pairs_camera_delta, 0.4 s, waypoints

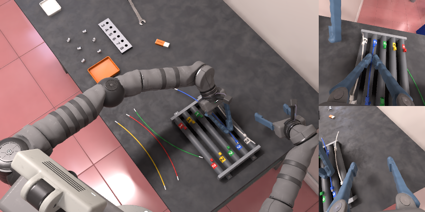R 423 27 1565, -19 -31 93, 95 -29 9, 100. L 258 87 1577, 44 79 42, -80 56 -20, 2. Camera 1539, -6 -41 -91

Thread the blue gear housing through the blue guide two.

R: position x=+0 y=+0 z=+0 | L: position x=+8 y=+11 z=-7 rotation rx=+0.0 ry=-0.1 rz=+0.0 grip=-2
